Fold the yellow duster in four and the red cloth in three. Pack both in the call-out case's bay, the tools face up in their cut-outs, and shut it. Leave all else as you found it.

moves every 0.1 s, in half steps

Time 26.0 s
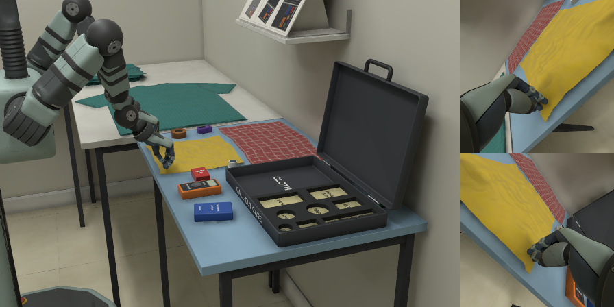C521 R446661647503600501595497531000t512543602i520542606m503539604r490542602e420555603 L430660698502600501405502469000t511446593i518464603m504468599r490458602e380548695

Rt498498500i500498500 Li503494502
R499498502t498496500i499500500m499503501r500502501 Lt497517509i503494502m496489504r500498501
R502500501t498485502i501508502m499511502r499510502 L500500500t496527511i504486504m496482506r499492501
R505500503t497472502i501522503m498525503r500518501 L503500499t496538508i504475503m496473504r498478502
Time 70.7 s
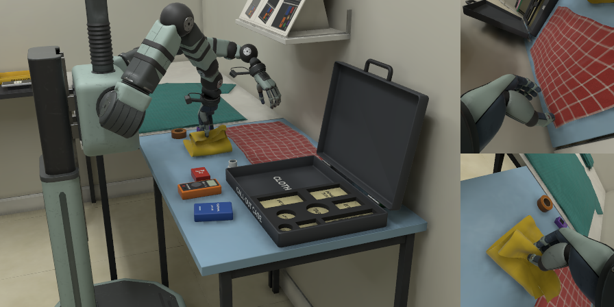C521 R477653689508596474470527592000t513535603i519547606m503547606r489542602e463550632 L534644748515598509447500584049t512491604i518430605m503430605r489430602e451585745

Re525510485
Rr500499500e548518470
Rm501494497e553524466
R499500497498500499500e551530470
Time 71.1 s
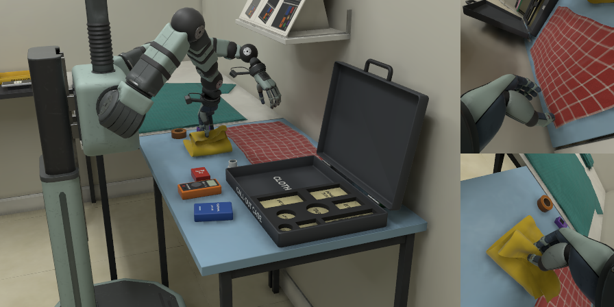C521 R477653689508596474470527592000t513534603i519547606m503547606r489541602e471553626 L534644748515598509447500584049t512491604i518430605m503430605r489430602e451585745

Re549534473
Re548536475
Re546540478
R498500499498500499500e531532491
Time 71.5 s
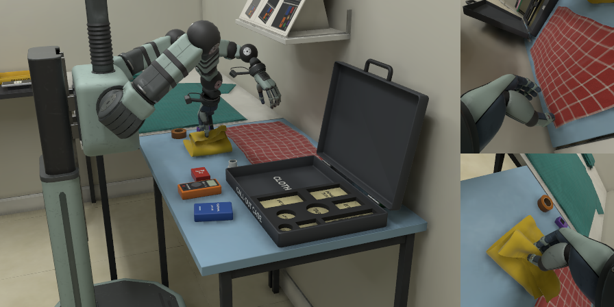C521 R477653690508596473471528591000t513534603i519547606m504547606r489541602e481560621 L534644748515598509447500584049t512491604i518430605m503430605r489430602e451585745

R499504502494500499500
R495508509490500497500
R491512511489500496500
R492514514487500495500
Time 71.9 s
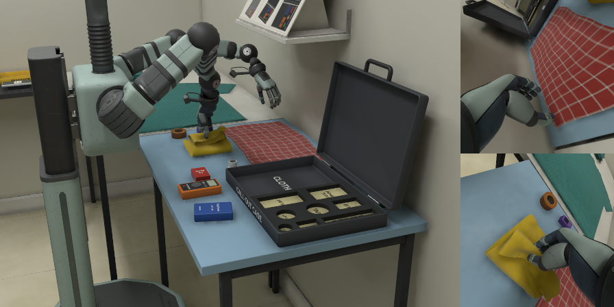C521 R476655692511593466471536589000t513534603i519547606m504547606r489541602e480562626 L534644748515598509446500584049t512491604i518430605m503430605r489430602e451585745

R493516512489500496500
R495518509490500497500
R497516505492500498500
R497512505494500499500
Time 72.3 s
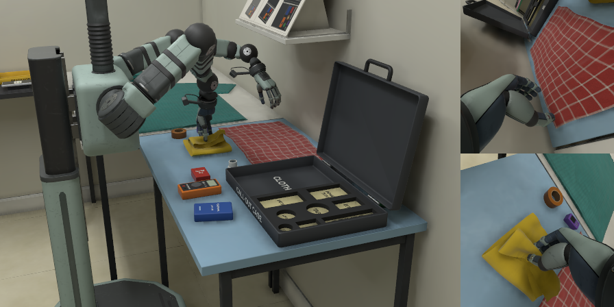C521 R476659694513590459472543586000t513534603i519547606m504547606r489541602e478564633 L534644748515598509446500584049t512491604i518430605m503430605r489430602e451585744

R498508503
R498504499498500499500
R499502497
hold
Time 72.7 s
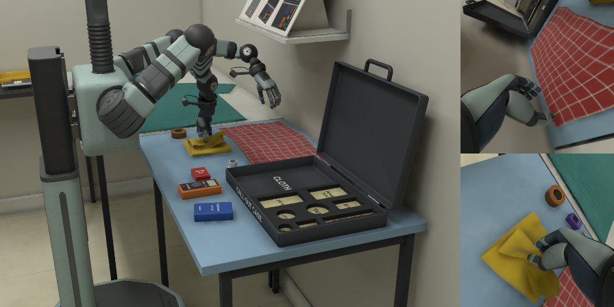C521 R476660694513590458472544585000t513534603i519547606m504547606r489541602e477565636 L534644748515598509447500584049t512491604i518430605m503430605r489430602e451585744

hold
hold
R496500502
R494500506
hold
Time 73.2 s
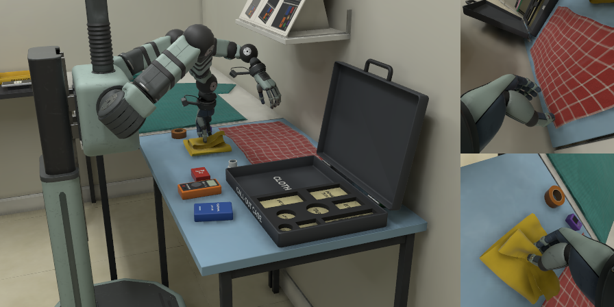C521 R475660695513590458472544585000t513534603i519547606m504547606r489541602e477565637 L534644748515598509447500584049t512491604i518430605m503430605r489430602e451585744

hold
hold
R500498500502500501500
R499498502504500500500t501504498i499498498m500502499r500507501
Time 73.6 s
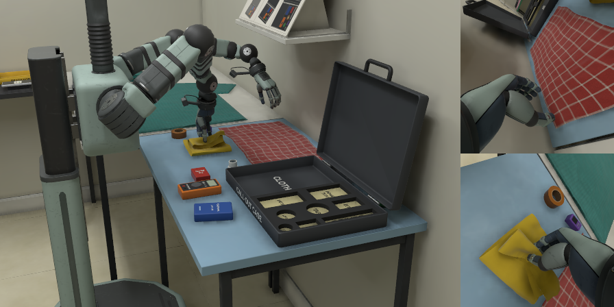C521 R475660696513590459472543586000t513534603i519547606m504547606r489541602e477565637 L534644748515598509447500584049t512491604i518430605m503430605r489430602e451585744

R497498501508500502500t500485502i499514501m500514501r499519502
R497496501510500503500t500473502i499521500m500523500r498530500
R497496501510500503500t499472501i499523500m500519500r500521499
R496496502510500503500t500483500m500514499r502511498
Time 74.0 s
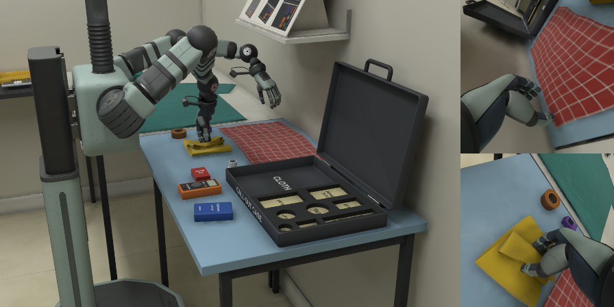C521 R475660697511593465471537588046t513510605i518569606m503568606r488568603e479565634 L534644748515598509447500584049t512491604i518430605m503430605r489430602e451585744

R496496502511500502500t500493499i500507499r502506499
R497496501509500501500
R497496501508500502500
R498496503510500503500
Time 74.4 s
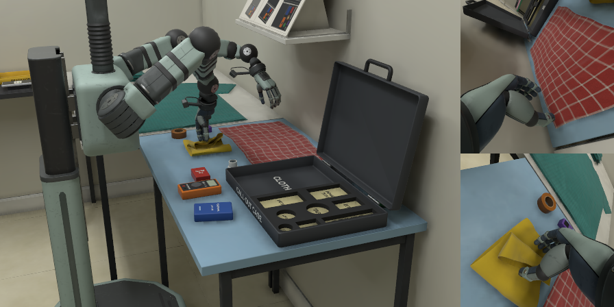C521 R474659698509595471471530591054t513506604i518573605m503573605r490573602e481566631 L534644748515598509447500584049t512491604i518430605m503430605r489430602e451585745

R498496503510500503500
R497496501510500503500
R497496501508500502500
R497498501506500501500
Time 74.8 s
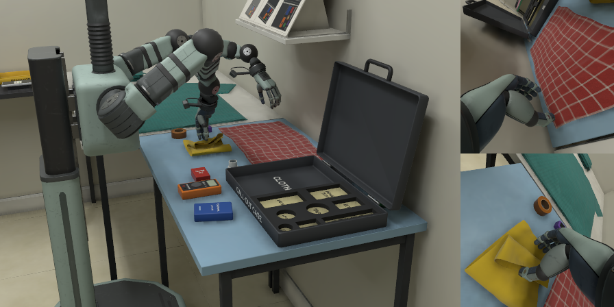C521 R474658699507597478470524592054t513506604i518573605m503573605r490573602e483567628 L534644748515598509447500584049t512491604i518430605m503430605r489430602e451585745

R497498501506500501500
hold
R498498499502500501500
hold
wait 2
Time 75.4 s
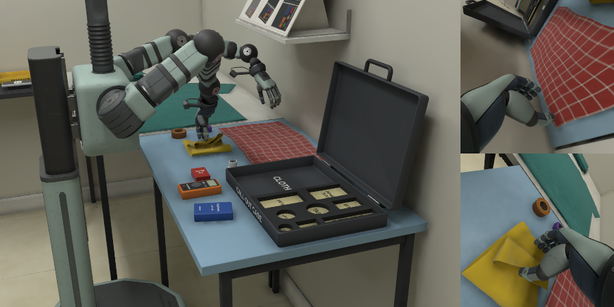C521 R474658699506598480470521593054t513506604i518573605m503573605r490573602e484567627 L534644748515598509447500584049t512491604i518430605m503430605r489430602e451585745

hold
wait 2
R500498493503500499500
R502498489506500501500
R502500485510500503500
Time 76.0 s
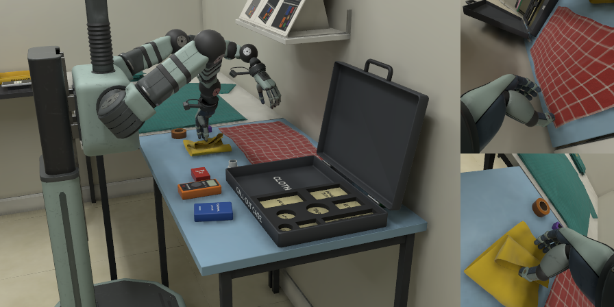C521 R474658698505598483470518594054t513506604i518573605m503573605r490573602e485567625 L534644748515598509447500584049t512491604i518430605m503430605r489430602e451585745

R504500481511500504500
R502500480516500505500
R502502480522500506500e529526447
R499504486525500508500e533536445
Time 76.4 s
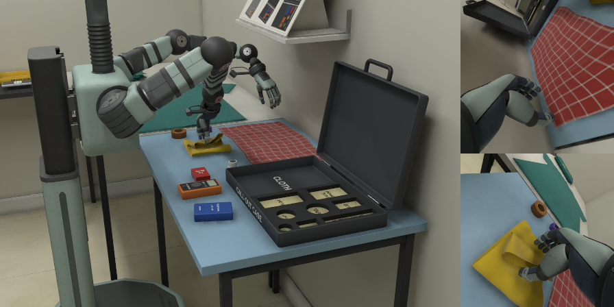C521 R475659695501600497469503595054t513506604i518573605m503573605r490573602e489570615 L534644748515598509447500584049t512491604i518430605m503430605r489430602e451585745

R498508492525500508500
R497508501522500506500
R496506507518500506500
R493504512511500504500
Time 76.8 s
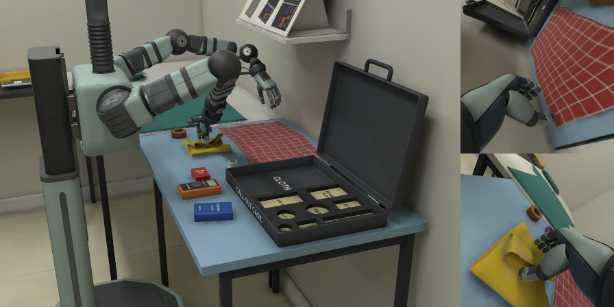C521 R475660696496599512470487594054t513506604i518573605m503573605r490573602e494578608 L534644748515598509447500584049t512491604i518430605m503430605r489430602e451585745

R493502512508500502500
R494500515
R494498515504500500500
R494498515504500500500
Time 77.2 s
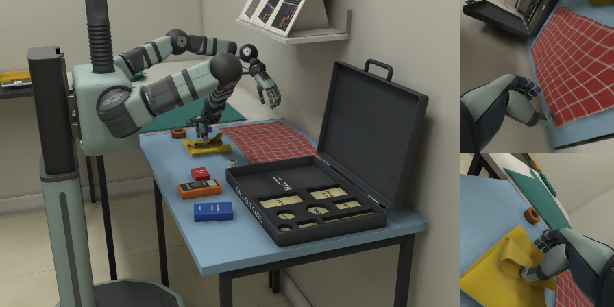C521 R473660700495599516470484594054t513506604i518573605m503573605r490573602e495580609 L534644748515598509446500584049t512491604i518430605m503430605r489430602e451585745

R495500513504500500500
R495500513503500502500
R493498512505500503500
R493498512506500501500
